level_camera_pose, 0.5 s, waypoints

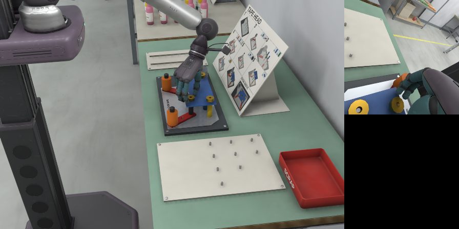R 38 754 1186, 0 100 0, -65 0 -76, 39, tips 15 19 124, 24 74 125, 6 73 125, -10 41 64, -22 39 58. Base. Camera 845, -2 57 82, 100 3 0
R509688546500600500435500424039t500500500i500500500m500500500r500500500l500500500 B500500500

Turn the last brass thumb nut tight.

R509689546500600500518500402038t500501500i501500500m500501500r500500503l500500501
